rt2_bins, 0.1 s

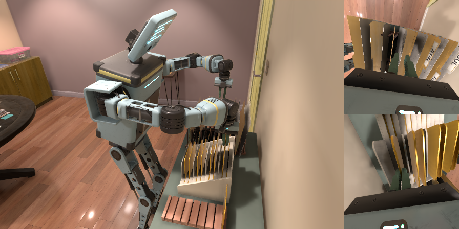R 534 -51 983, 0 1 -100, -99 -10 0, 4. L 435 373 1044, -4 0 -100, 100 9 -4, 17. Base. Camera 647 -994 1686, -34 80 -49, 93 36 -5

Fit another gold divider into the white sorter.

0 128 128 127 128 128 128 255 128 128 128 128 128 128 216 128 128 128
